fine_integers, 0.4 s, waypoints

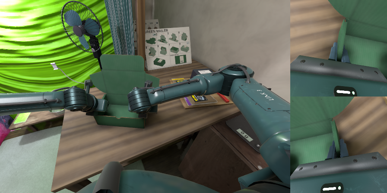R 455 -113 38, 53 -24 -81, -34 -94 5, 10. L 524 86 31, 55 -20 -81, -36 -93 -1, 9. Base. Head -14 41. Camera 107 -21 435, 73 -19 -66, -25 -97 0
45493,-11252,3786,28144,-4758,8850,1031,52350,8641,3082,28497,-5330,9239,924,0,0,0,-2510,7217

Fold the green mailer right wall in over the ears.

45652,-11853,1124,27486,-4603,8204,2531,52208,8482,2198,28372,-5620,9072,0,-2,-2,1,-2504,7215
